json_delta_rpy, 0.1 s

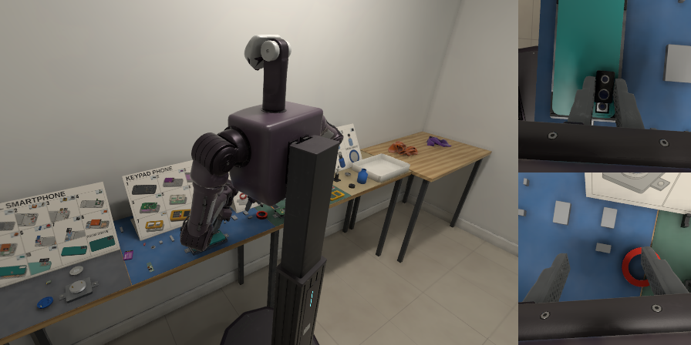R 305 -189 885, 41 0 -91, 1 -100 0, 75. L 337 40 847, 10 41 -90, 97 -25 -1, 19. Base. Camera -496 679 1667, 59 -67 -45, -74 -67 2

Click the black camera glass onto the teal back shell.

{"left": {"position": {"x": -1.1, "y": -3.1, "z": 0.4}, "grip": 0.15}}
